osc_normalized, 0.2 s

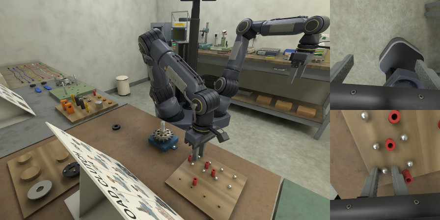R 491 -120 27, 0 0 -100, 46 -89 0, 23. L 272 420 221, 0 0 -100, 48 -88 0, 110. Base. Camera 893 -303 464, -86 13 -49, 15 99 -1

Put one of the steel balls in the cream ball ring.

[0.000, 0.000, 0.000, 0.000, 0.000, 0.000, 0.87, 0.000, 0.000, 0.000, 0.000, 0.000, 0.000, -1.00, 0.000, 0.000, 0.000]
